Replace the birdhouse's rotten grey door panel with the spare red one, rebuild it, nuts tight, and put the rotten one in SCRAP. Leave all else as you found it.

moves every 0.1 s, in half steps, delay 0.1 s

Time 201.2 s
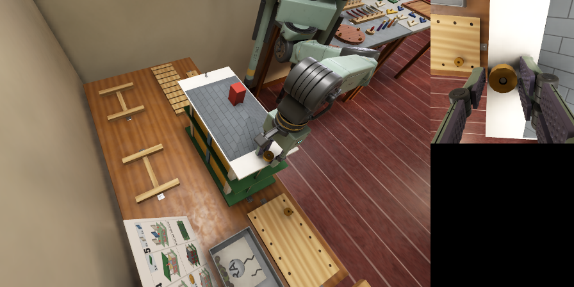C557 R547619314500600500437500577038e608587373

R500500500500390500500
R500500500500392500500
R500500500500390500500
R500498500500390500500
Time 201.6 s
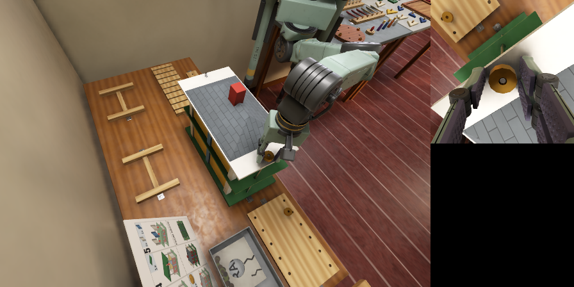C557 R547619314500600500400500505038e608583375

R500498500500390500500e500492504
R500500500500392500500e500500500
R500502500500390500500
R500500500499390498500e500502500
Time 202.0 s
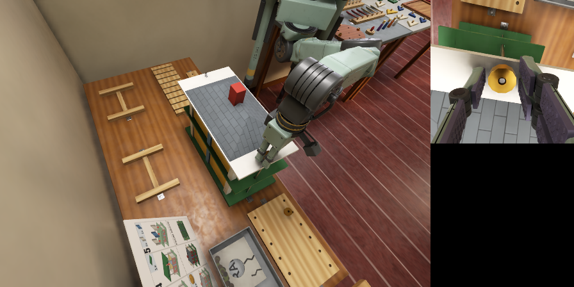C557 R547619314500600501437500423038e608581376

R500498500499388498500
R500500500500388500500
R500500500498396501486
R500500500500434500500
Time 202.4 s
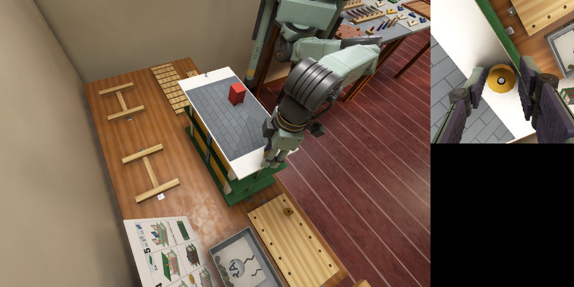C557 R547618314500600500514500401036e608579377

R500500500500474500500
hold
hold
R499500498500546500500
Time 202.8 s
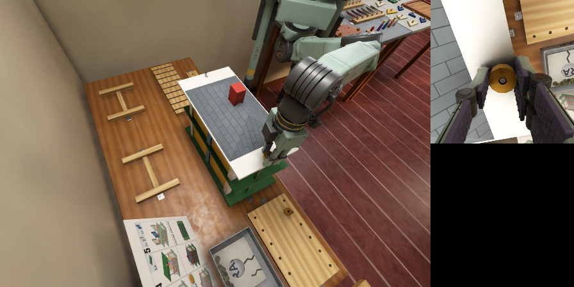C557 R547618314500600500525500403028e607579377

R499500498500592500494
R499500498500612500500
R499500498501612502500
R499500498501612502500
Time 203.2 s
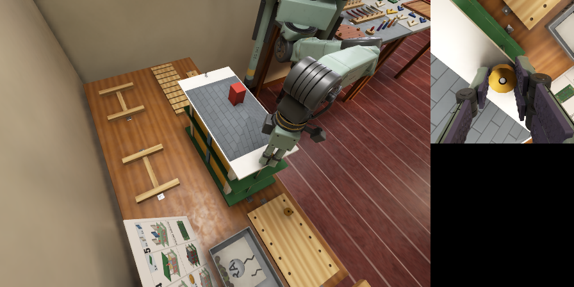C557 R547618314501600500462500407027e608581376

R499500498500614500500
R499500498500612500500
R499500498500612500500
R499500498500614500500
